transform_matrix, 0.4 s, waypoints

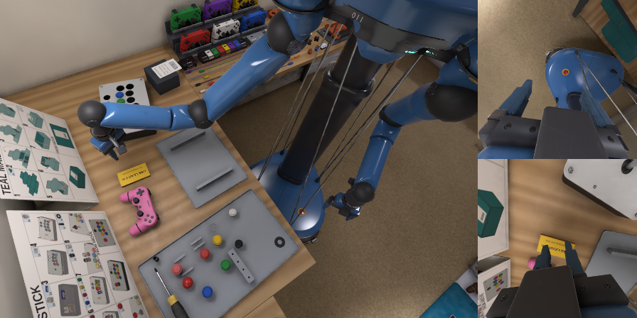R 460 -612 891, -1 -1 -100, -99 11 1, 30. L 180 216 674, 0 0 -100, 0 -100 0, 94. Base. Camera 709 -83 1734, -45 -15 -88, -45 89 8
right matrix: -0.114 -0.993 -0.010 0.460 -0.993 0.115 -0.007 -0.612 0.008 0.009 -1.000 0.891; gripper: 0.030
left matrix: 1.000 0.000 -0.001 0.180 0.000 -1.000 0.000 0.216 -0.001 0.000 -1.000 0.674; gripper: 0.094
base: 0.000 0.000 0.000

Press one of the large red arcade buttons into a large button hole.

right matrix: -0.106 -0.994 0.001 0.548 -0.994 0.106 -0.001 -0.500 0.001 -0.001 -1.000 0.891
left matrix: 1.000 0.000 0.000 0.180 0.000 -1.000 0.000 0.216 0.000 0.000 -1.000 0.674
